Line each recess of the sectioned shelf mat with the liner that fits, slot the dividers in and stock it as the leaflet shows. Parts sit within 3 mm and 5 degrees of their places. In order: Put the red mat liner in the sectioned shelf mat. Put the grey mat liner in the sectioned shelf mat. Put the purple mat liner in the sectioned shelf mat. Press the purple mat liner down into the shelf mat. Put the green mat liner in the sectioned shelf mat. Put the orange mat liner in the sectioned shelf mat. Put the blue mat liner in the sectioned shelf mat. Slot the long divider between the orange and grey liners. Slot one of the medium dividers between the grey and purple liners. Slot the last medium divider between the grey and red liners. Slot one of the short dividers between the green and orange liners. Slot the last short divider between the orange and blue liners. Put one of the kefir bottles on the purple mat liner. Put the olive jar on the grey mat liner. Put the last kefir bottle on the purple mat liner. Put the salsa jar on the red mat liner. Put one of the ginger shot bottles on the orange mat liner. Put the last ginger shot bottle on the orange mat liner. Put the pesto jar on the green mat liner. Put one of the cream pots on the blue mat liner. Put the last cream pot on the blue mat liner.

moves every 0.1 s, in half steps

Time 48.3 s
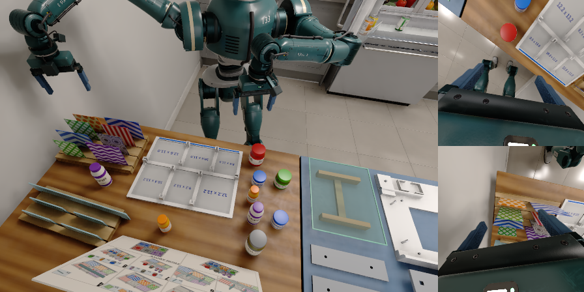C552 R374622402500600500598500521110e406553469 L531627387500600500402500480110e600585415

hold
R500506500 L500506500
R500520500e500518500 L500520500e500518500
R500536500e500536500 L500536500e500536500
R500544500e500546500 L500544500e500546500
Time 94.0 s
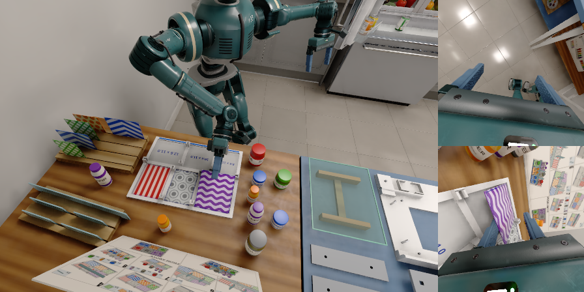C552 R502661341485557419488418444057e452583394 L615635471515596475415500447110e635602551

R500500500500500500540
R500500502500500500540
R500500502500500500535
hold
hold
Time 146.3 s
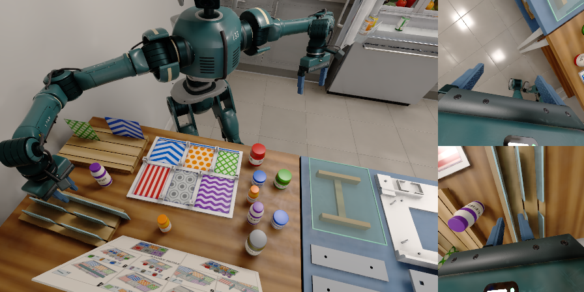C552 R391656322500600500472500404030e378611395 L597635431515596475414500449110e619603511

R500518502
R500532506498502500483
R500542504
R500544502
R500540500
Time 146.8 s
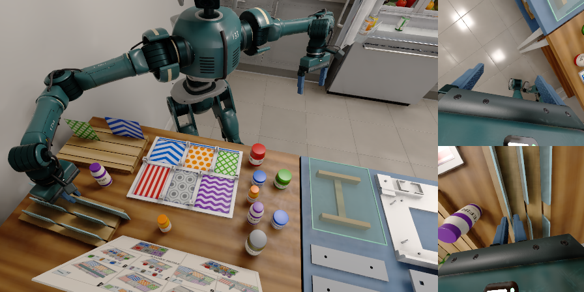C552 R391663322500600499471499404013e377612396 L597635431515596475414500449110e619603511

R500532500
R500518500
hold
hold
R500498500500500498487
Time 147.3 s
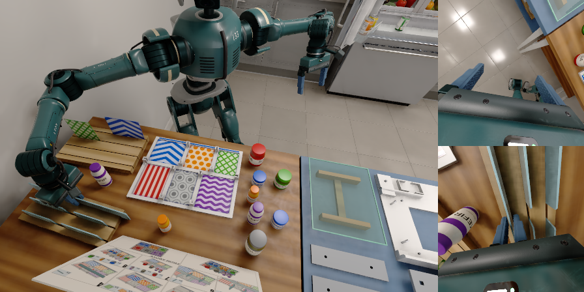C552 R391669322500600499471499404013e377612396 L597635431515596475414500449110e619603511

hold
R500500500500500500500
hold
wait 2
R500494500
R500486500
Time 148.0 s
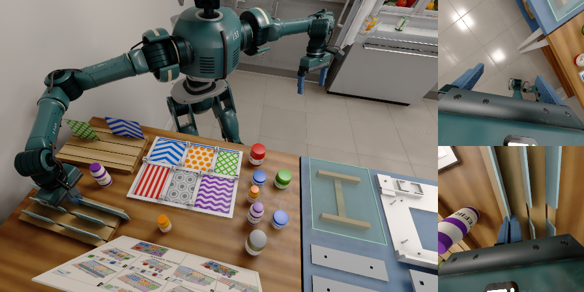C552 R391669322501600499472500404002e377612396 L597635431515596475414500449110e619603511

R500472500
R500458500
R500446500
R502438500
R504426500500498500500
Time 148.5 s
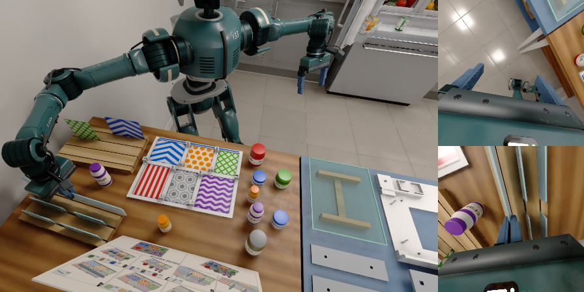C552 R391657322500600499471499404002e377612396 L597635431515596475414500449110e619603511

R510420503
R533428514
R562444524502498500500
R584466533502496500500
R596482536
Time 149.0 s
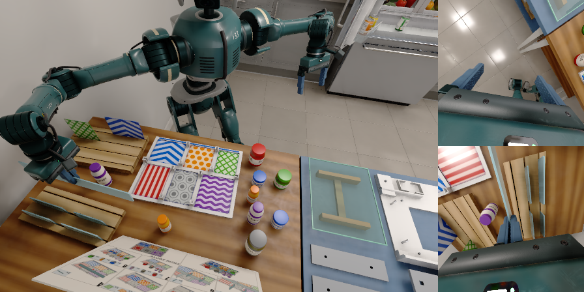C552 R402641327500600499474499404002e378609394 L597635431515596475414500449110e619603511

R601494540500498500500
R601500542500498498500
R603502542
R603502540502498498500
R603504540502496498500
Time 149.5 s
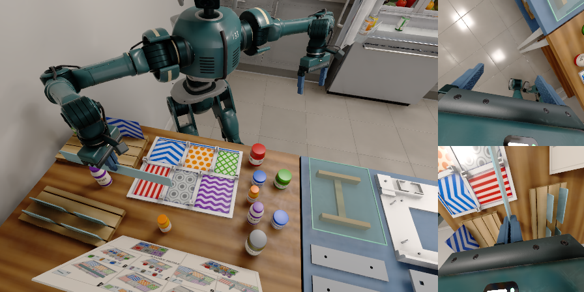C552 R426640336500600499475499403002e380606391 L597635431515596475414500449110e619603511

R603504542
R603504542500498498500e530466462
R603502540500498500500e537456458
R603504540e545450453
R601504540500498498500
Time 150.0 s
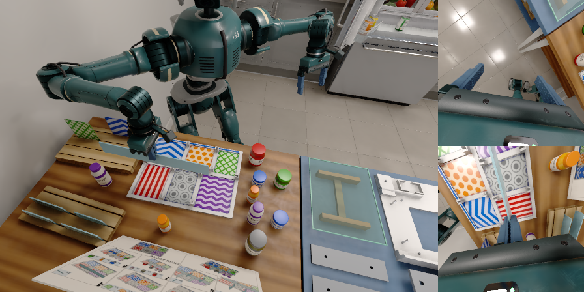C552 R452641347500600499478499403002e388597380 L597636431515596475414500449110e619603511

R597510538
R590518535502498498500
R576532529502496498500
R559544522
R535558512
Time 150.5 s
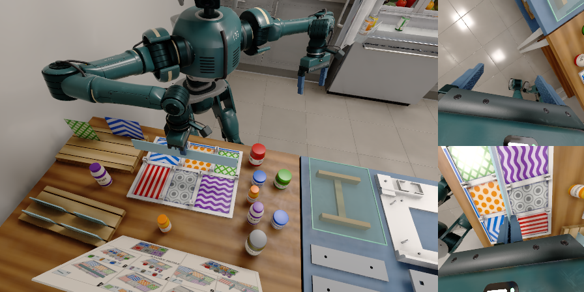C552 R476647356500600500480500402002e402589370 L597635431515596475414500449110e619603511

R514566505
R502560502e506512494
R500544500
R500522498
R500508498
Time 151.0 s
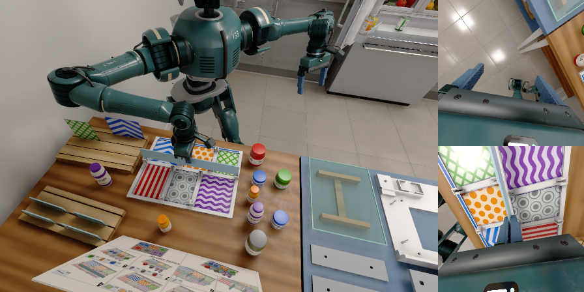C552 R478660357501600500480500402002e404592368 L597635431515596475414500449110e619602511

hold
hold
R500504504
R500510506
R500510506500498502500
R500508504
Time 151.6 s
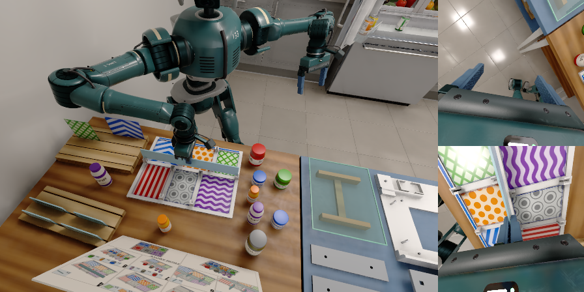C552 R478662358501600500480500402002e405592367 L597635431515596475414500449110e619602511

R500510502
R500516500
R500520500
R500524500
R500522500
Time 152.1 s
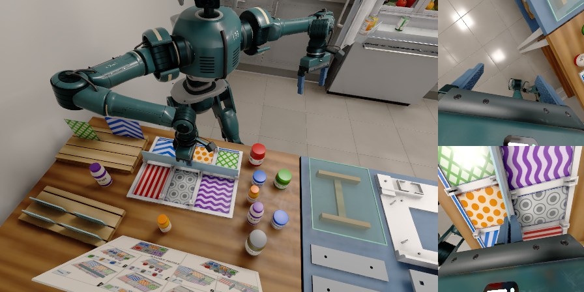C552 R478666358500600500481500402002e406593366 L597635431515596475414500449110e619602511

R498518500
R498510500
hold
R500502500
hold
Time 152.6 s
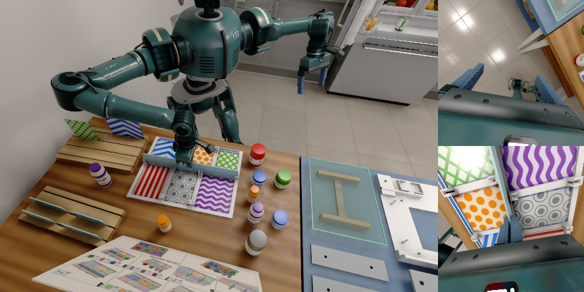C552 R478668358502600500481500402002e405595367 L597635431515596475414500449110e619602511

R500502500500500502515
R500502500500500502514
R500502500
hold
hold
hold
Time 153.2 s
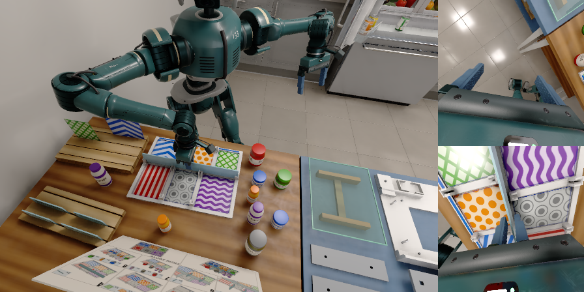C552 R478668358501600500481500402016e406595366 L597635431515596475414500449110e619602511

R500476500
R500452500
R500436500
R496436500e491478511
R484450495
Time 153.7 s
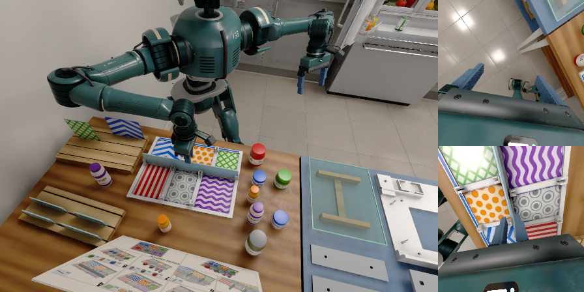C552 R478657358501600499481500402016e404591368 L597635431515596475414500449110e619602511

R463468486
R434482476500502500500
R412488467500504500514
R399490462
R395492460
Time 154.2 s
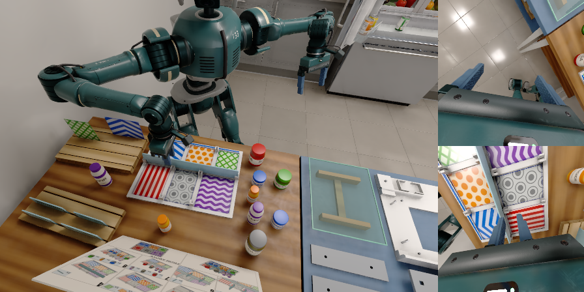C552 R463651352501600499479500402025e390598379 L597635431515596475414500449110e619602511

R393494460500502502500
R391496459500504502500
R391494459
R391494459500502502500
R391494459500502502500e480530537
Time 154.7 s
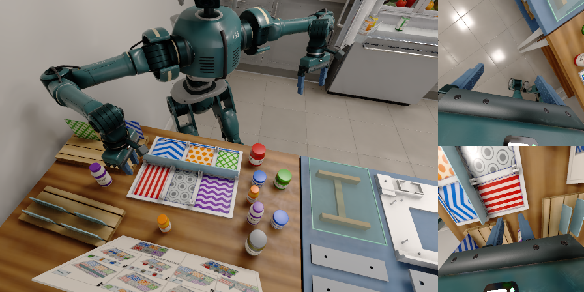C552 R432649341501600500477500403030e379608393 L597635431515596475414500449110e619602511

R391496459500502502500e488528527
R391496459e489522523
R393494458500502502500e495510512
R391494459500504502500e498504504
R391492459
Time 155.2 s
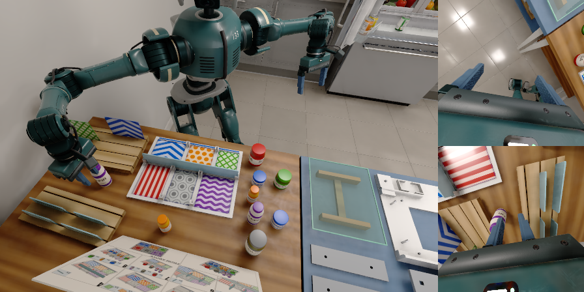C552 R404648331501600501475501403030e376612398 L597635431515596475414500449110e619603511

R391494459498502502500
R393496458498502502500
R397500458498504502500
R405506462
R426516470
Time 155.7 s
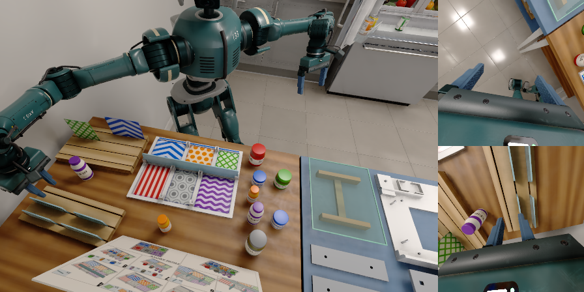C552 R379648322501600500473501404030e378609394 L597635431515596475414500449110e619603511

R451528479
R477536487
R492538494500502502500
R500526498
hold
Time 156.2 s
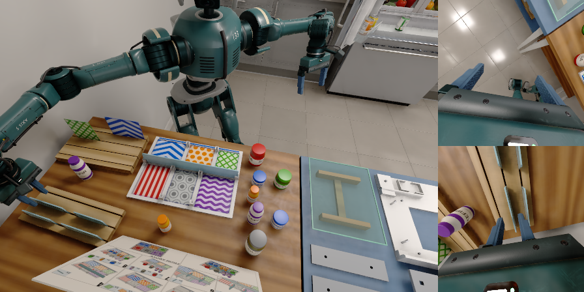C552 R370656318500600500472501404030e379608392 L597635431515596475414500449110e619603511

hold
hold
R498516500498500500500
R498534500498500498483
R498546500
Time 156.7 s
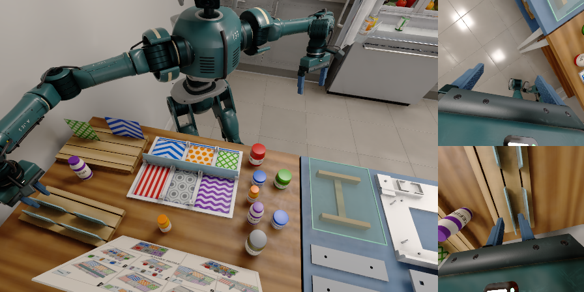C552 R370660318501600499472500404028e379608393 L597635431515596475414500449110e619603511

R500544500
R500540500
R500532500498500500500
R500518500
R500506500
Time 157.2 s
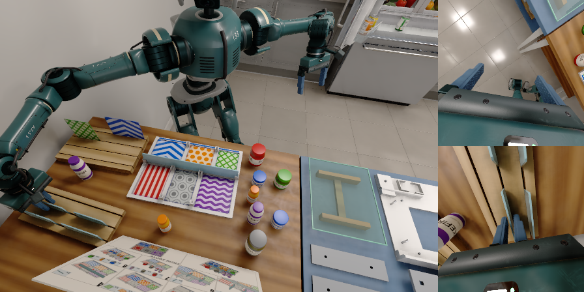C552 R370669318501600499472499404013e379608393 L597635431515596475414500449110e619603511

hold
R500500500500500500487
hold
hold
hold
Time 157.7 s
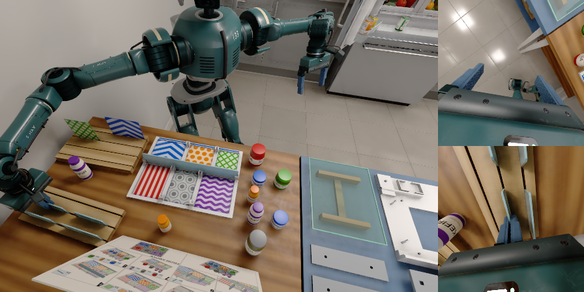C552 R370669318501600499472499404002e379608393 L597635431515596475414500449110e619603511

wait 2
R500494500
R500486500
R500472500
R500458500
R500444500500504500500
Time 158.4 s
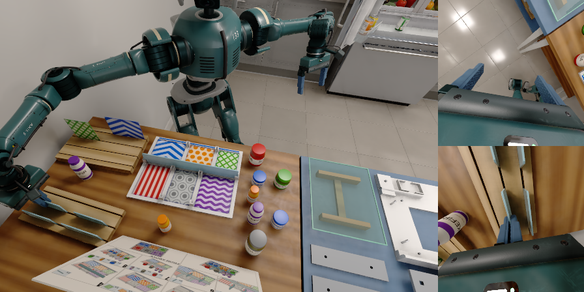C552 R370665318501600499472499404002e378608393 L597635431515596475414500449110e619603511

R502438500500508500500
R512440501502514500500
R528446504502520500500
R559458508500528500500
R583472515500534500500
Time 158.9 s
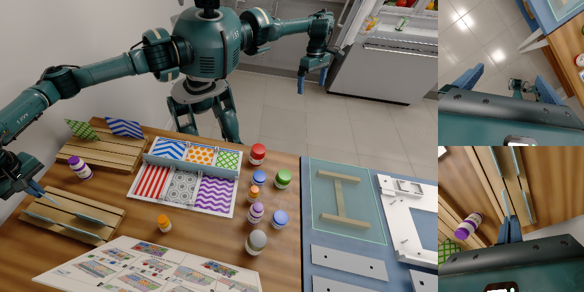C552 R376649319501600499457499410002e378608394 L597635431515596475414500449110e619603511

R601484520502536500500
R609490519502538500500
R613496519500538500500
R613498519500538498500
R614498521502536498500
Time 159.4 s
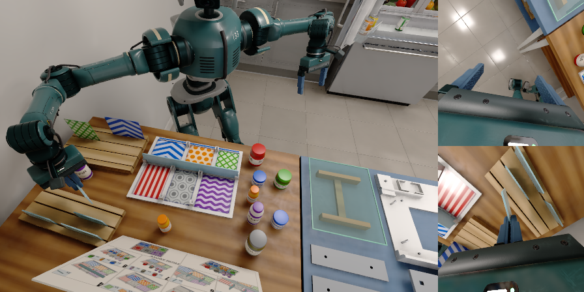C552 R401646323499600498432498426002e378607393 L597635431515596475414500449110e619603511

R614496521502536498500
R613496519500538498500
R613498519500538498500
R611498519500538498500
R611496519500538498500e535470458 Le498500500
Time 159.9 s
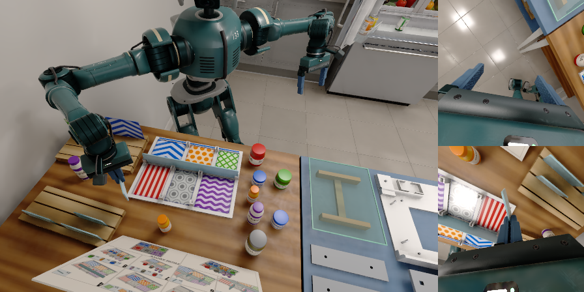C552 R430645329500600499412499453002e384603385 L597635431515596475414500449110e619603511

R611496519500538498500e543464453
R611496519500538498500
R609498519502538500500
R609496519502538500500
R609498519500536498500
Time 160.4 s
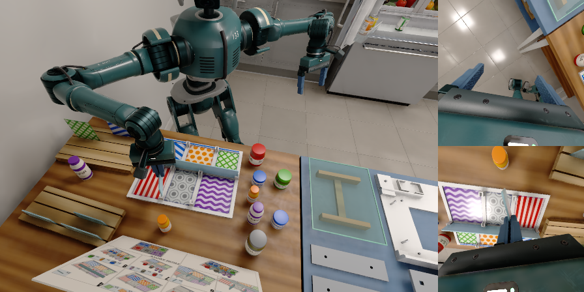C552 R462644334500600499401500488002e398595372 L597635431515596475414500449110e619603510

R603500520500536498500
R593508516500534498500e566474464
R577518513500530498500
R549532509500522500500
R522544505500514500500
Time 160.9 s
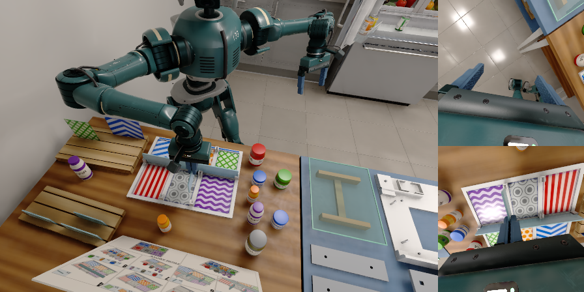C552 R484648338500600499401500516002e413590363 L597635431515596475414500449110e619603510

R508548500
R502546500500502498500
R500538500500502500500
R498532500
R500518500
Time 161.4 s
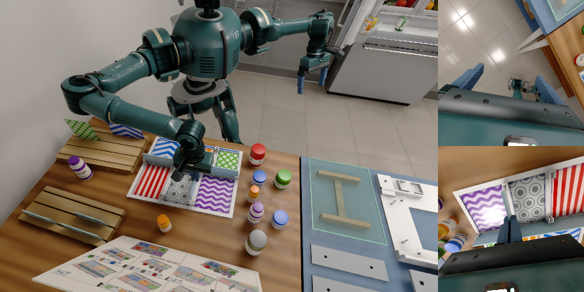C552 R485659338500600499402500520002e414594362 L597635431515596475414500449110e619603510

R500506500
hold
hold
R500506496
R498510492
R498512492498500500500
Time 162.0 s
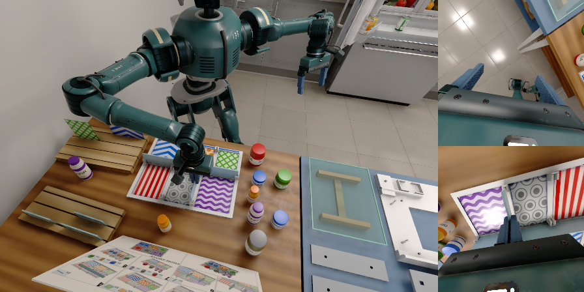C552 R485661337500600499402501520002e414594362 L597635431515596475414500449110e619603510

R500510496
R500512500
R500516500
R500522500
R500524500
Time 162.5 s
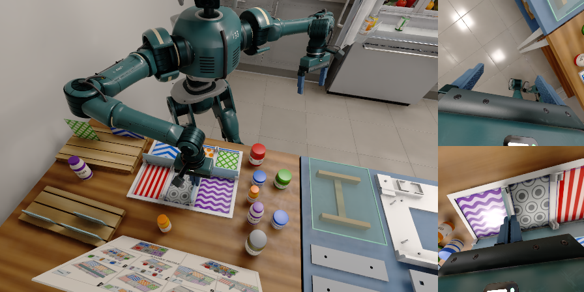C552 R485665337500600498402501520002e415596361 L597635431515596475414500449110e619603510

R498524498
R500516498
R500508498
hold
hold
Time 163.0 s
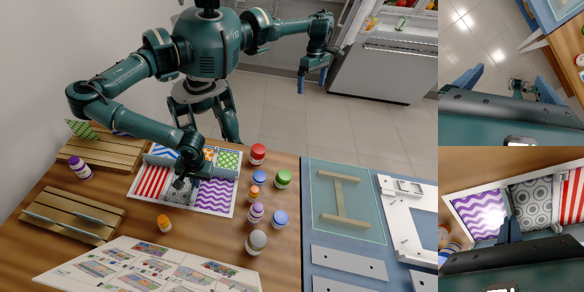C552 R485668337501600499402501520002e415597361 L597635431515596475414500449110e619603510

R500502498500500500514
hold
hold
hold
hold
hold
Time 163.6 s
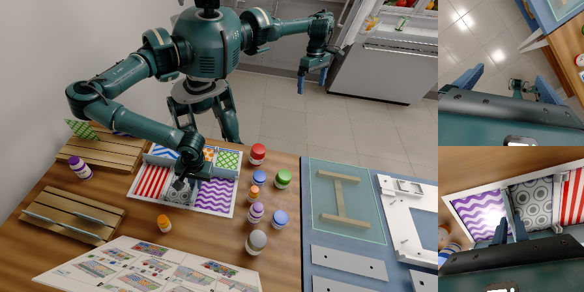C552 R485668337501600499402501520016e415597361 L597635431515596475414500449110e619603510

R500476500
R500452500e498478504
R500434500500496500500e496472506
R498434500500494500500e496476506
R488450495500488500500
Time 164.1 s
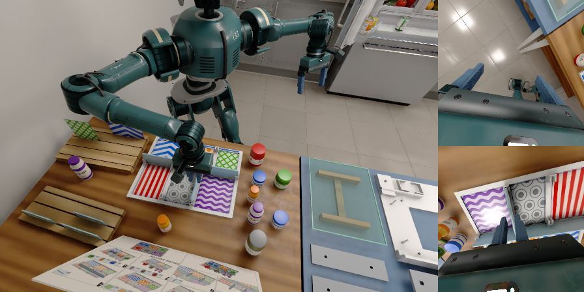C552 R485658337501600499402501518016e414592362 L597636431515596475414500449110e619603510

R471470486500480502500
R450484475500472502500
R434490468500466500514
R424494465500462500500
R420496463500460500500
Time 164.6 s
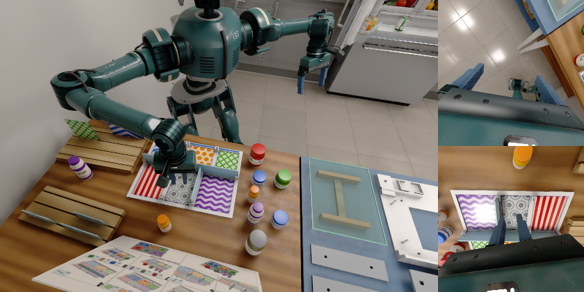C552 R473652332501600499400500495024e405594367 L597635431515596475414500449110e619603510

R419498461500460500500
R419500461500460500500
R419500461500460502500
R419498461500460502500
R419498461500460500500e479502517
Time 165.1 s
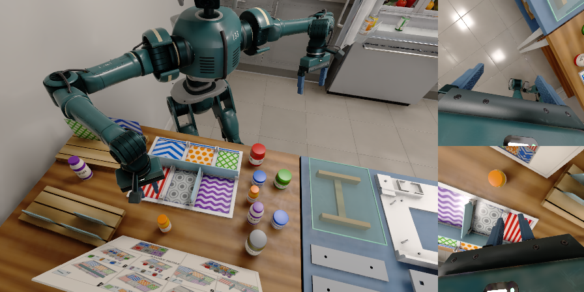C552 R452651321501600499408500460030e396598373 L597635431515596475414500449110e619603510

R419498461500460500500
R421496461500460500500
R419498461500460502500
R419498461498460502500
R419498461498460500500
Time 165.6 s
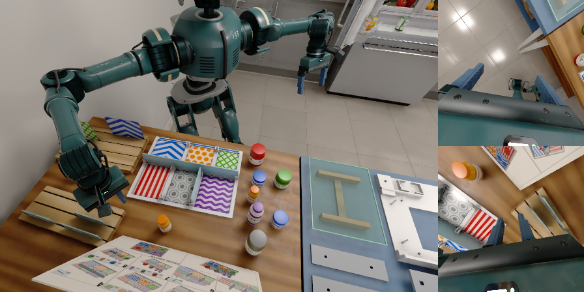C552 R429650310501600499431500428030e392599376 L597635431515596475414500449110e619603511

R419498461500460500500
R421498461500460502500
R426500462500462502500
R430502466500464500500
R442508471498468500500
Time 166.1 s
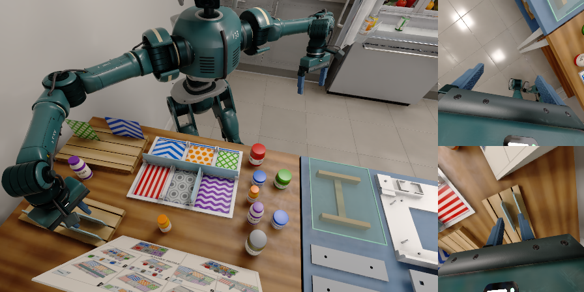C552 R409650300501600500459501409030e394599374 L597635431515596475414500449110e619603511

R457514479498476502500
R475524489500484502500
R492530496500490500500
R500522498
hold
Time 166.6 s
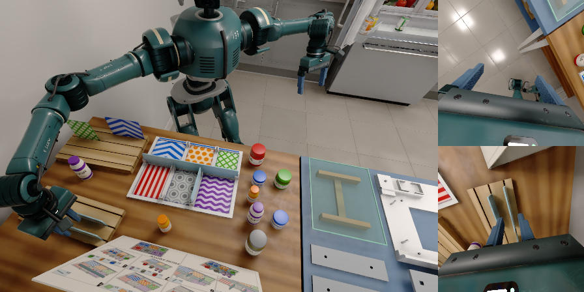C552 R403656298501600500472500404030e396600373 L597635431515596475414500449110e619603511

hold
hold
R504518502500500502500
R508536502498500502483
R506546502
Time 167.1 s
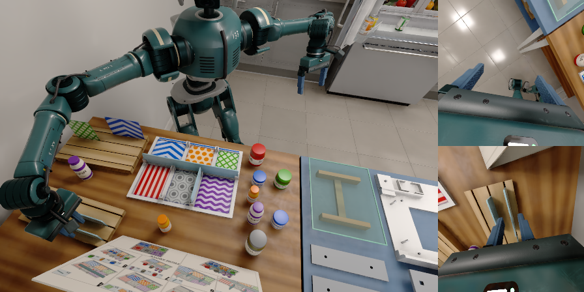C552 R404661298500600499472499404025e396601373 L597635431515596475414500449110e619603510

R504544500e502506498
R500540500e504500498
R500532500e502504498
R500518500
R500508500
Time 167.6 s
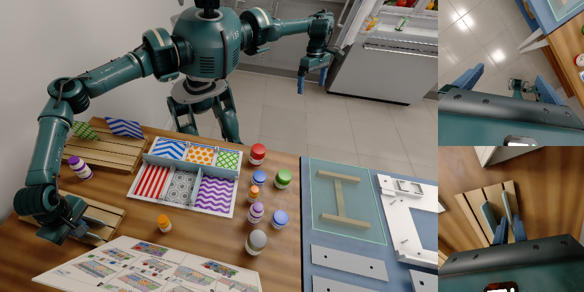C552 R404669298500600499472499404013e396603372 L597635431515596475414500449110e619603510

hold
R500500500500500500487
hold
hold
hold
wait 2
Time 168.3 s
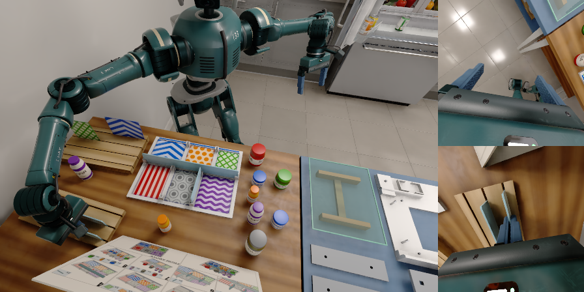C552 R404669298500600499472499404002e396603372 L597635431515596475414500449110e619603510

R500494500
R500486500
R500470500
R500456500500502500500
R502444500500506500500
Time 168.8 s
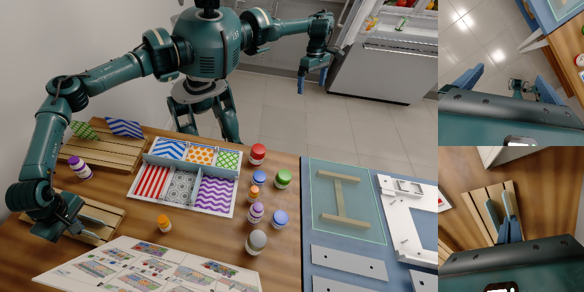C552 R404662298500600499471499404002e396602373 L597635431515596475414500449110e619603510

R502442502500512500500
R511450509500520500500
R521462519500526500500
R536476528500532500500
R546484537502538500500
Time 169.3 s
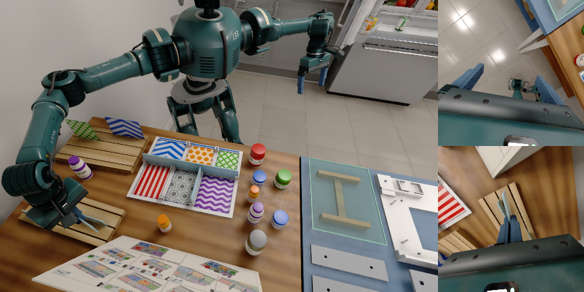C552 R408651301500600498454498411002e393599375 L597635431515596475414500449110e619603510

R553490543502540500500
R555494547500540500500
R555498547500540498500
R557498547502540498500
R557498547502540498500
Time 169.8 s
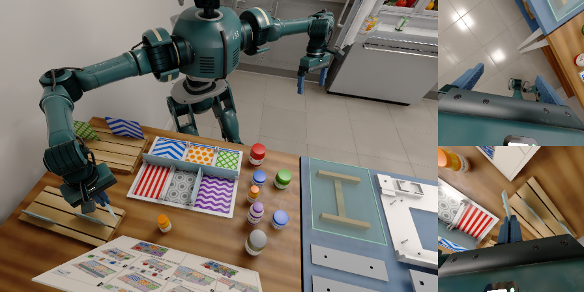C552 R423650313500600499425499434002e388601380 L597635431515596475414500449110e619603510

R557496547500540500500
R555496547500540500500
R555498547502538498500
R557498547502538498500
R557496547500540500500e504488500
